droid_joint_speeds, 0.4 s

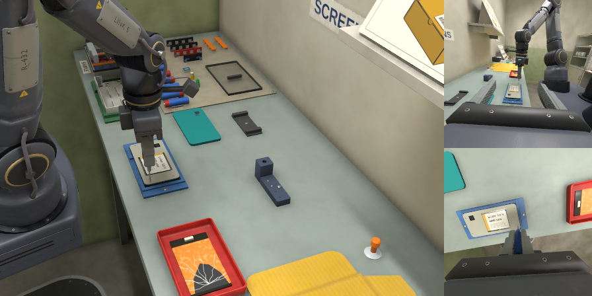R joints -7 6 3 134 -28 47 49, 294 -197 79, 0 0 -100, -32 -95 0, 12. L joints 20 37 2 110 53 89 -148, 371 100 164, -20 -98 0, -98 20 0, 94. Torso joints 499. Base. Camera -14 -908 640, 46 68 -58, 83 -55 1

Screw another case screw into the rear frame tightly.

[0.14, -0.01, 0.15, 0.00, -0.01, 0.00, -2.14, 1.00, 0.00, 0.00, 0.00, 0.00, 0.00, 0.00, 0.00, 0.15, 0.000, 0.000, 0.000, 0.000]
